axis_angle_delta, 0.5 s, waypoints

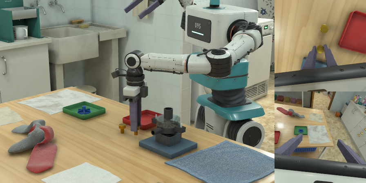R 300 -361 394, 84 7 -54, 14 -98 10, 128. L 529 221 44, 0 0 -100, -68 -73 0, 26. Base. Camera 1131 1721 668, -36 -89 -29, -93 38 -1

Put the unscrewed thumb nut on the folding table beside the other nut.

right position: 0.0 0.0 0.0
left position: 0.0 0.0 -1.3; rotation: 0.08 0.06 -1.00 1.5; gripper: 1.9
base: 0.0 0.0 0.0
